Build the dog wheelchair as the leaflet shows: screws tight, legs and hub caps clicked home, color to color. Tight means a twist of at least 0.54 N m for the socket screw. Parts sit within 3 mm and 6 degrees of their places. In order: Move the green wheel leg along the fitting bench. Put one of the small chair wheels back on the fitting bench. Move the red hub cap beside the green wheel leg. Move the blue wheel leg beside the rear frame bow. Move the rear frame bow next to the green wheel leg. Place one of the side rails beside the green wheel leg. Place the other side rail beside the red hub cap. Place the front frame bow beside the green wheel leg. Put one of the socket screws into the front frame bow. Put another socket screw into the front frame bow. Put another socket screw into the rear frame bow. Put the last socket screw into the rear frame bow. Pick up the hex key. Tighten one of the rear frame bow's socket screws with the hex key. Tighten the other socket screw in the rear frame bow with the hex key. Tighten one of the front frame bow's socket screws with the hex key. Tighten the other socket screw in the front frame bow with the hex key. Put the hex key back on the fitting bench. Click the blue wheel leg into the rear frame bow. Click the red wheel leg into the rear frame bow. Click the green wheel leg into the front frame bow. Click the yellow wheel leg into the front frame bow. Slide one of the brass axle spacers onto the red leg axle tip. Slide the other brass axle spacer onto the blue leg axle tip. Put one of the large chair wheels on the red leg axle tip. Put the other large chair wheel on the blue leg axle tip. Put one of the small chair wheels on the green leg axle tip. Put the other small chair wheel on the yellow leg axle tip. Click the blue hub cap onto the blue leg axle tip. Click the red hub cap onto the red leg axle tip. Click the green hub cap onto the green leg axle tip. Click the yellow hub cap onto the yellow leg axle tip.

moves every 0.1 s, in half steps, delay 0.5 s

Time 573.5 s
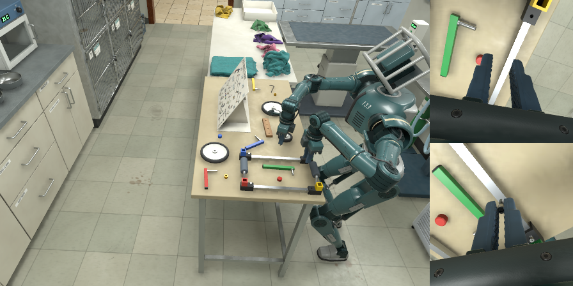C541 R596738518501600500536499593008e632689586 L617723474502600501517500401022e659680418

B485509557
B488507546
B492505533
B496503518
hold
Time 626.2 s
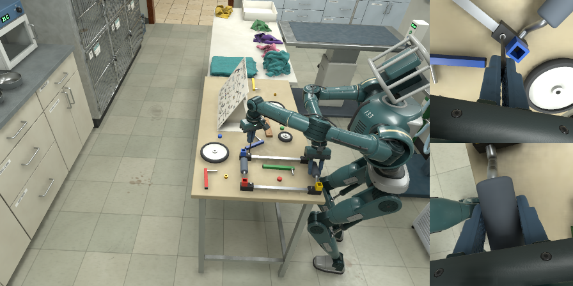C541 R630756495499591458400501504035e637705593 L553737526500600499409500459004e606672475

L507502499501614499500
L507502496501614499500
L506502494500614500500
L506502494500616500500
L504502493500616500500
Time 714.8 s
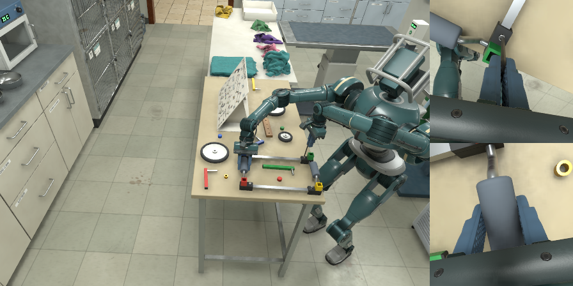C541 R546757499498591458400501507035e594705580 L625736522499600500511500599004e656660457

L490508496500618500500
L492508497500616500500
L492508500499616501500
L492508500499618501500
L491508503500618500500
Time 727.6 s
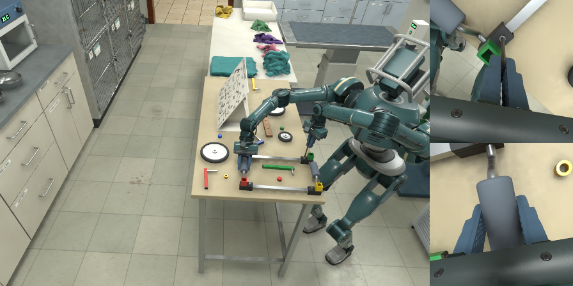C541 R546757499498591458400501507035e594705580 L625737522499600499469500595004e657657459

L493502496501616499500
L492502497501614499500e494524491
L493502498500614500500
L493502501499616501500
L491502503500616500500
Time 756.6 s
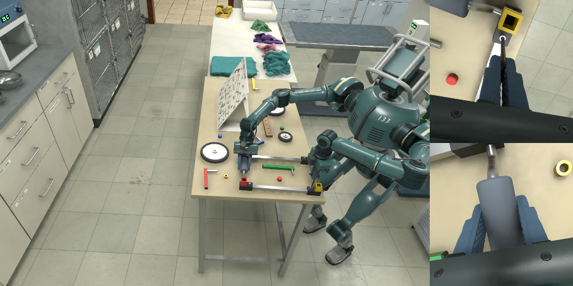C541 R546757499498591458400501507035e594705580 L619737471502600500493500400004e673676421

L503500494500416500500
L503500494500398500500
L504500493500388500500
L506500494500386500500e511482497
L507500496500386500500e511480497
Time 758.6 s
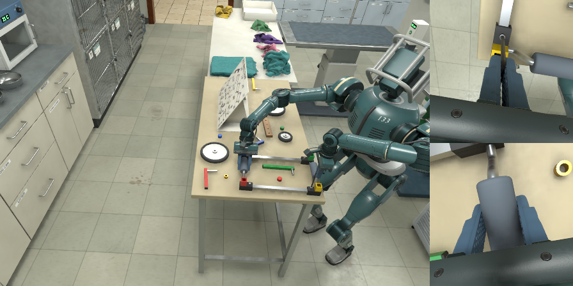C541 R546757499498591458400501507035e594705580 L623735471499600499489500599004e678657426

L491500503500386500500
L492500500500388500500
L493500498500396500500
L493502498500412500500
L496502499500446500500
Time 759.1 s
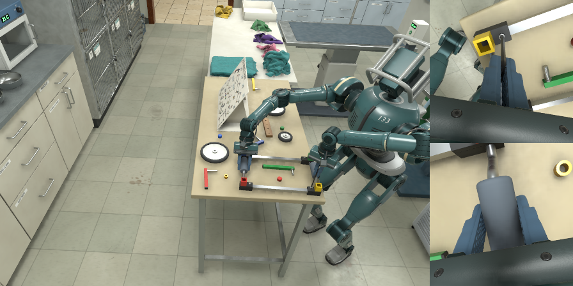C541 R546757499498591458400501507035e594705580 L621735473499600499408500539004e677649433

hold
hold
hold
hold
hold
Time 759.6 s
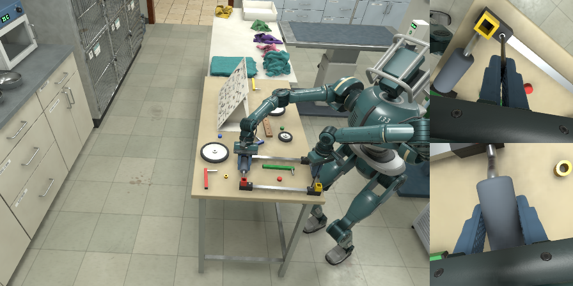C541 R546757499498591458400501507035e594705580 L619735473500600499414499448004e676644440

L501502501
hold
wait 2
L501502499501500499500
L501504499
L501508499
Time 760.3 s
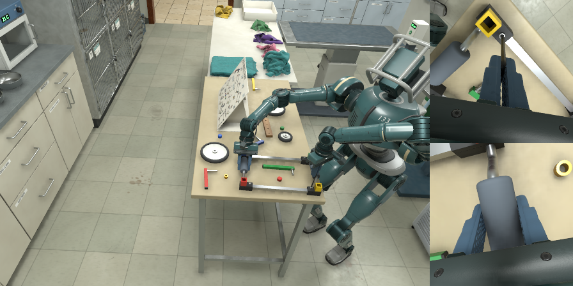C541 R546757499498591458400501507035e594705580 L619735473500600499415499448004e676644440

L500508500500504500500
L501506501500528500500
L504504501500558500500
L507502502500586500500
L507502502500604500500
L507502499500612500500
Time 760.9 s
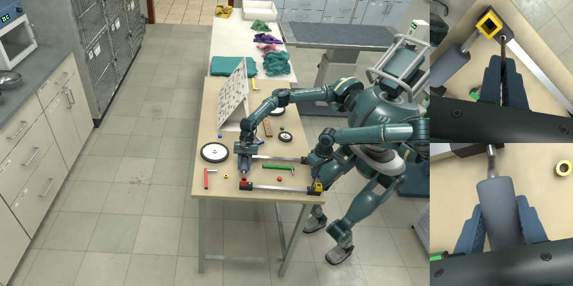C541 R546757499498591458400501507035e594705580 L620737473501600499414500449004e675645440

L509502497500616500500
L507502496500616500500e506526472
L506502494501616499500e505526473
L504502493501616499500e506528472
L503502492501614501500e506528475
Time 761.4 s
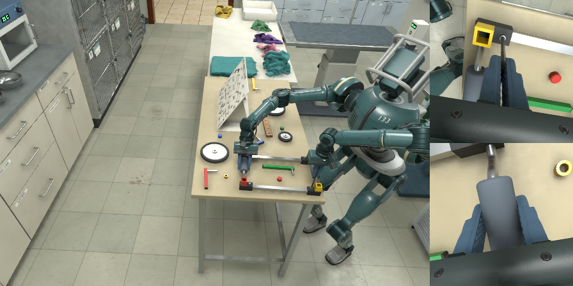C541 R546757499498591458400501507035e594705580 L621737473500600498407500536004e676650433

L502502493500616500500
L500502492500616500500
L497502491500616500500
L496502493501616499500e500526486
L494502494500616500500e499522490
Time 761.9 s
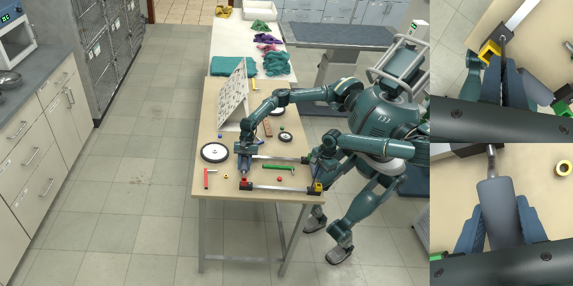C541 R546757499498591458400501507035e594705580 L623737472499600500477500597004e677657426

L494502494500616500500e497522491
L493502496500616500500e496522493
L493502498500616500500e493522496
L492502500500616500500
L491502503500616500500
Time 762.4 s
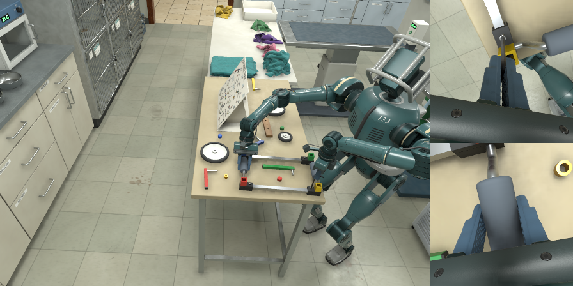C541 R546757499498591458400501507035e594705580 L622737470500600501575500566004e678665422

L493502504500616500500
L494502506500616500500e490512504
L494502506500616500500e490512504
L496502507500614500500e490512504
L498502507500604500500e491514503
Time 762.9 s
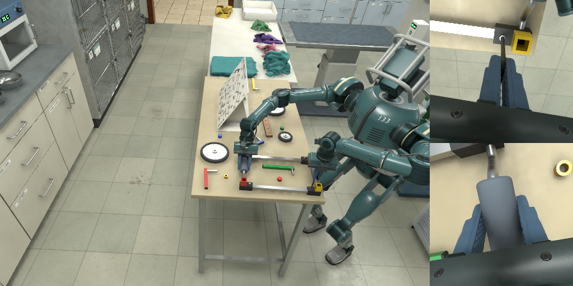C541 R546757499498591458400501507035e594705580 L620738469501600501589500454004e676671420

L498502507500590500500
L499498504500552500500
L500492500500512500500
L500488500500490500500
L501488499500480500500
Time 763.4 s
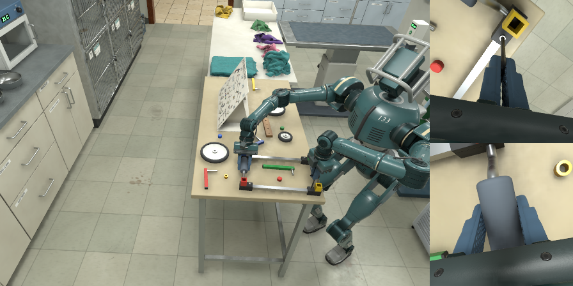C541 R546757499498591458400501507035e594705580 L619738471502600500516500401004e673674421

L500494497500460500500
L500498494500438500500e506486500
L502500493500414500500
L503498494500398500500
L506500494500388500500
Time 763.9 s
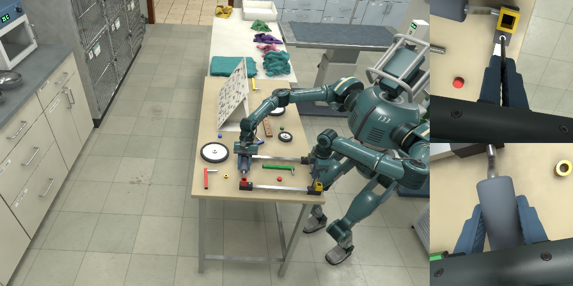C541 R546757499498591458400501507035e594705580 L619736471502600500501500400004e673674421

L506500494500386500500e510482499
L507500496500388500500e511476500
L507500499500386500500e510478502
L507500499500388500500
L508500500501388499500
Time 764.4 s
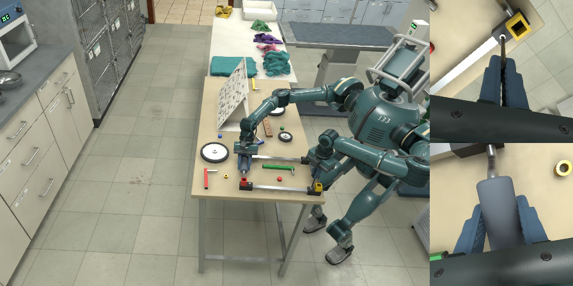C541 R546757499498591458400501507035e594705580 L620736470501600501580499440004e675671421

L507500502500388500500
L507500504500386500500e506472509
L506500509500386500500e503472511
L504498507500386500500e503472514
L503500506500386500500e501472516
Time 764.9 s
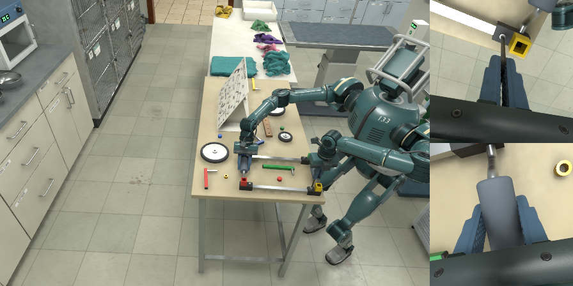C541 R546757499498591458400501507035e594705580 L621736469500600501595499530004e678666421

L501500507500386500500
L500500508500388500500
L498500510500386500500
L496500507500386500500e495470527
L494498506500386500500e497468531
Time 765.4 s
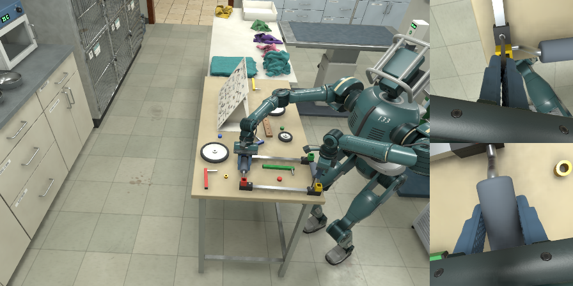C541 R546757499498591458400501507035e594705580 L623735471499600500520500598004e678659424

L494498506501388499500e497470531
L493500504501386499500
L491500503500388500500
L493500501500388500500
L493500498500396500500
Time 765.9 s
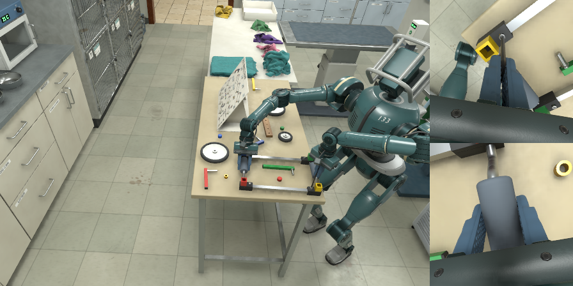C541 R546757499498591458400501507035e594705580 L622735473499600499418500557004e677651431

L492502497500410500500
L496502499500446500500
hold
L500500500500498500500
hold
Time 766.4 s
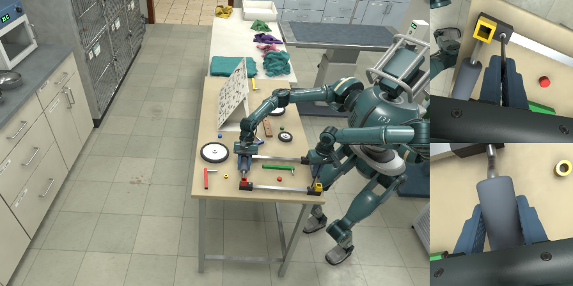C541 R546757499498591458400501507035e594705580 L620735473500600499405500469004e676645439

hold
L500502500
L501504499
L501508499
L500510500500504500500
L501508501500528500500
L504504501500558500500
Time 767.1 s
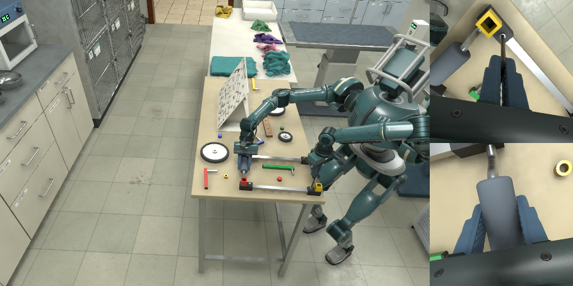C541 R546757499498591458400501507035e594705580 L619736473501600499415500447004e676643441

L507502502500586500500
L508502500500606500500
L507502499500614500500
L509502497500616500500
L507502496500616500500e506526469
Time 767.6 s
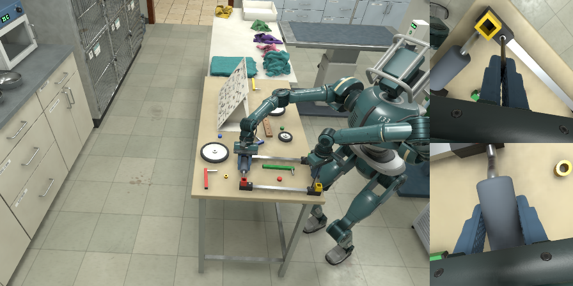C541 R546757499498591458400501507035e594705580 L620737473501600499408500460004e675645439

L506502494501616499500e506526472
L504502493501616499500e506528472
L504502493500616500500e505530473
L502502493500616500500e503532475
L500502492501616499500
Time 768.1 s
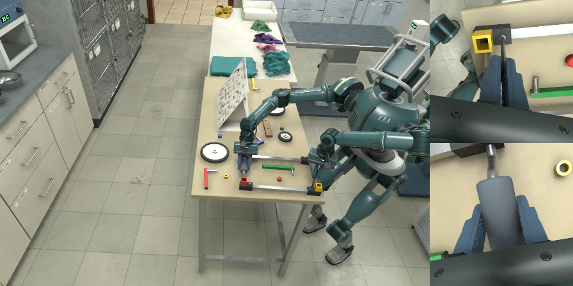C541 R546757499498591458400501507035e594705580 L622737473499600498417500555004e676652431

L497502491501616499500e502526482
L496502493500614500500e500524486
L494502494500616500500e497526489
L494502494500618500500e499524490
L493502496500616500500e496522493
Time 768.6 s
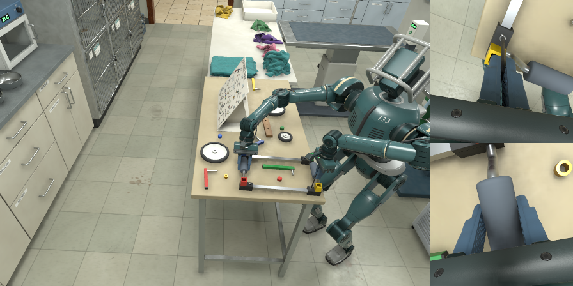C541 R546757499498591458400501507035e594705580 L623738471499600499510501599004e678660424

L493502498500616500500e493522496
L492502500500616500500
L491502503500618500500
L493502504500616500500
L494502506500614500500e490512504
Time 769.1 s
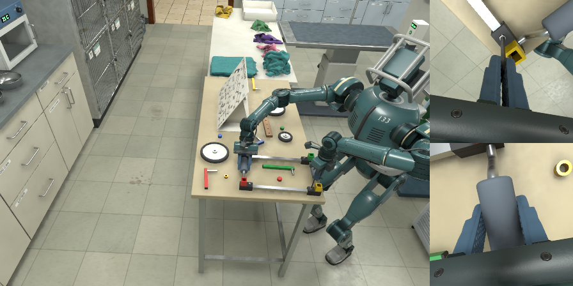C541 R546757499498591458400501507035e594705580 L622738469500600501593500538004e677666421

L496502507500616500500e490512504
L496502507500614500500e490514504
L497502508501606499500e491514503
L498502507500592500500e494508503
L499498504500552500500
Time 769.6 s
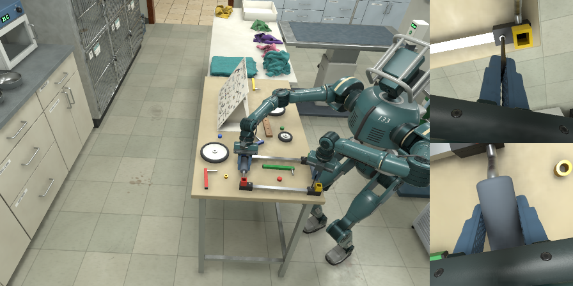C541 R546757499498591458400501507035e594705580 L620738469501600501577500436004e675672421

L500492500500512500500
L500488500500490500500
L500488500500480500500
L500492497500460500500
L500498494500438500500
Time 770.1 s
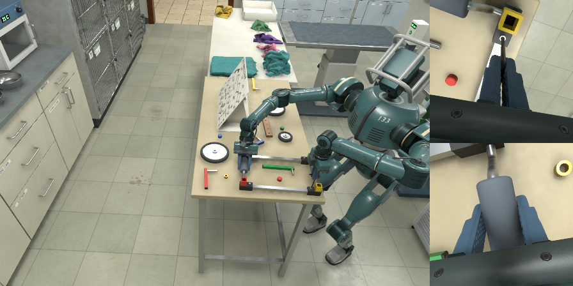C541 R546757499498591458400501507035e594705580 L619738471502600500495500400004e673674421

L503500494500416500500
L503500494500396500500
L504500493500388500500e510480499
L506500494500386500500
L507500496500386500500
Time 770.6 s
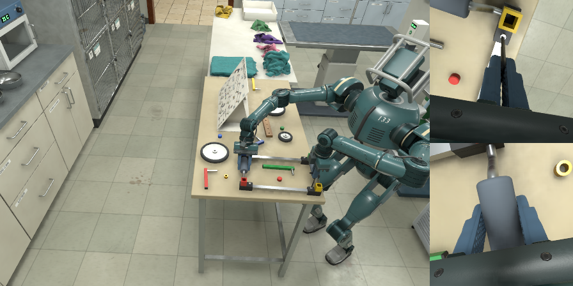C541 R546757499498591458400501507035e594705580 L619736471502600500516500401004e674673421

L507500496500386500500
L507500499501386499500e510478502
L510500502501386499500
L507500504500386500500
L507500504500388500500
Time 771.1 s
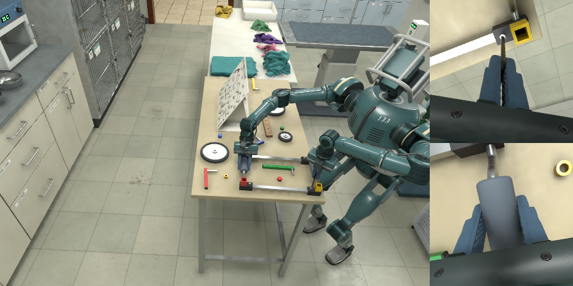C541 R546757499498591458400501507035e594705580 L620736469501600501591499458004e676669421

L506500506500388500500e504470513
L504498507500386500500
L503498509500386500500
L501500507500388500500
L500500508500386500500
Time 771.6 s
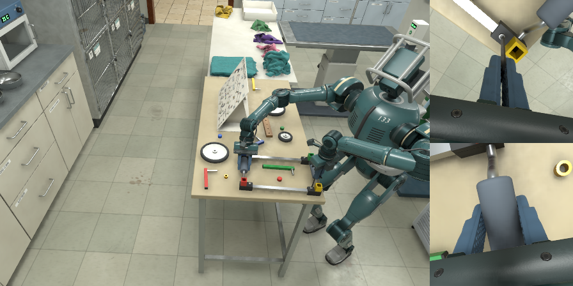C541 R546757499498591458400501507035e594705580 L622736470500600501575499567004e678663422

L498500507500386500500e497470525
L496500507501388499500
L494500506501386499500
L494500506500386500500
L493500504500388500500e495468535
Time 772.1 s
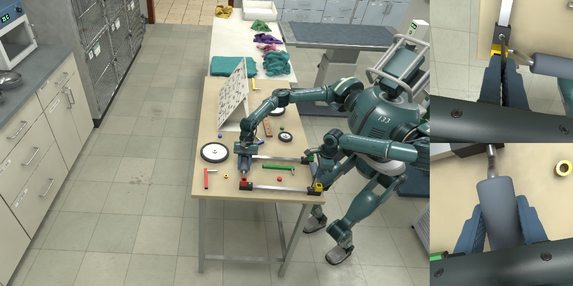C541 R546757499498591458400501507035e594705580 L623736471499600500489500599004e678656426

L491498503500386500500
L492498500499388499500
L493502498500398500500
L493504498500410500500
L496502499501446499500
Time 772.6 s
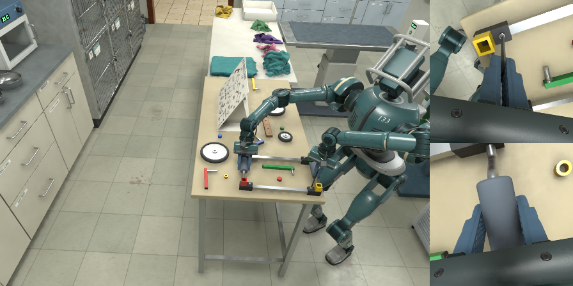C541 R546757499498591458400501507035e594705580 L621736473499600499404500529004e677648434

hold
L501500499500498500500
hold
hold
L500502500
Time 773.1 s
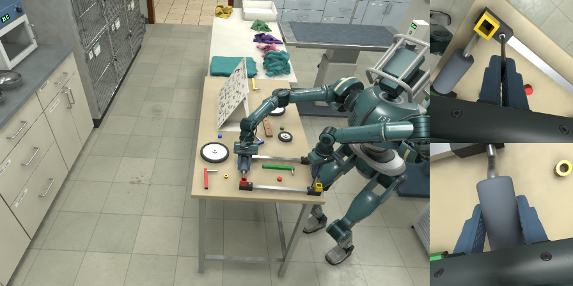C541 R546757499498591458400501507035e594705580 L619736473501600499413500450004e676643442

L500504500
L500508500
L500508500500506500500
L501506501500530500500
L504504501500558500500
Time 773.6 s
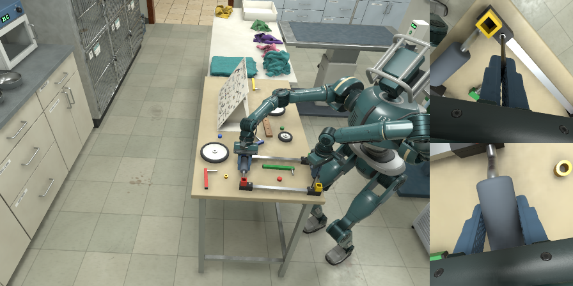C541 R546757499498591458400501507035e594705580 L619736473501600499415500447004e676642442

L507502502500586500500
L508502500501604501500
L507502499500614500500
L509502497500614500500
L507502496500616500500e506528469
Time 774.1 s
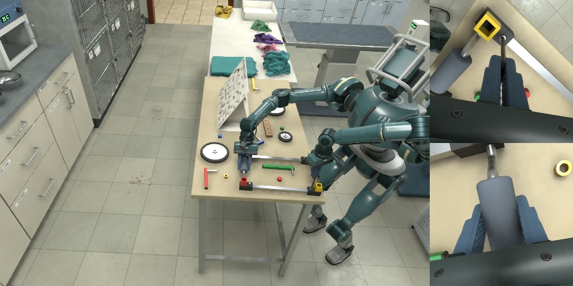C541 R546757499498591458400501507035e594705580 L620737473500600498403500475004e675644440

L506502494501614499500e506526472
L504502493501616499500e503530472
L504502493500616500500e505530473
L502502493500616500500e505528476
L500502492500616500500
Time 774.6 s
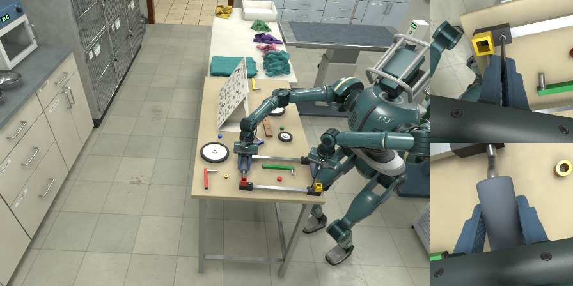C541 R546757499498591458400501507035e594705580 L622738472499600499431500572004e677651431

L497502491501614499500
L496502493501616499500
L494502494500616500500e497524489
L493502496500614500500e496520493
L492502497500616500500e494522494
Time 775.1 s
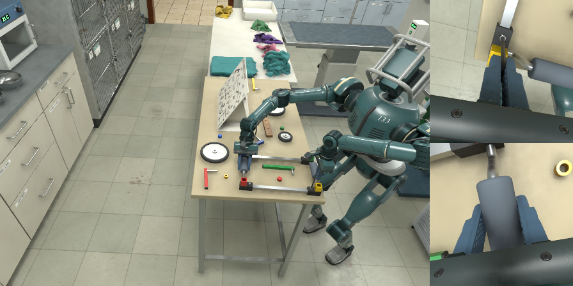C541 R546757499498591458400501507035e594705580 L623738470499600500531500595004e678659424

L493502498500616500500e494522494
L492502500500616500500
L493502501500616500500
L493502504500618500500e492518500
L494502506500614500500e491512503
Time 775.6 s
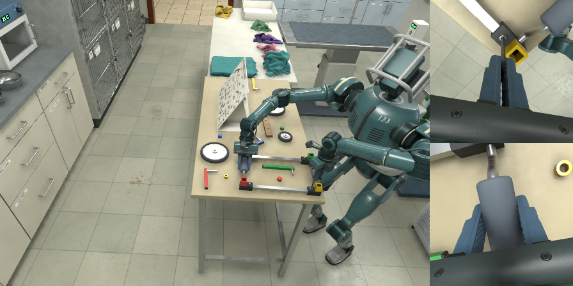C541 R546757499498591458400501507035e594705580 L621738469500600501599499517004e677666421

L494502506500614500500e490514504
L496502507500614500500e491514503
L498502507500606500500
L498502507500590500500
L499498504500550500500
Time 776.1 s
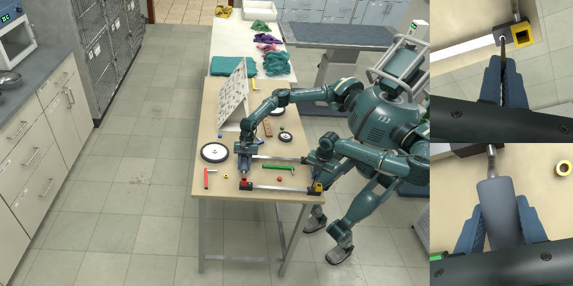C541 R546757499498591458400501507035e594705580 L619738470501600500570499429004e675671421

L499492501500512500500
L500488500500490500500
L500488497500480500500
L500492497500462500500
L501498496500440500500
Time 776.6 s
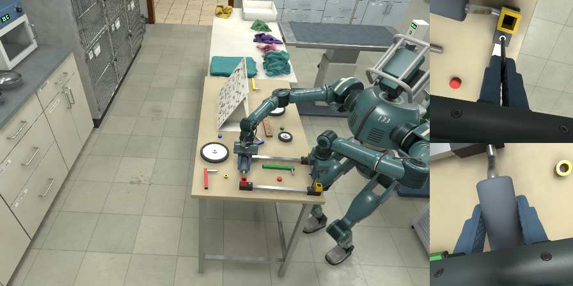C541 R546757499498591458400501507035e594705580 L619738471502600500494500400004e673674421

L503500494500414500500e507484499
L503500494500396500500
L504500493500388500500
L506500494500386500500e511482497
L507500496500386500500e511478500
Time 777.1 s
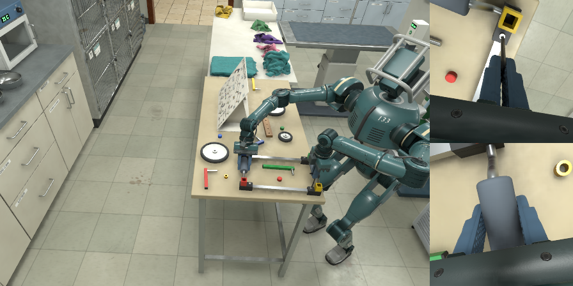C541 R546757499498591458400501507035e594705580 L619736470502600500530500405004e674673421

L506500497500388500500e510480502
L507500499501388499500
L508498500500388500500
L508500503500386500500e508474506
L507500504500386500500e506472509
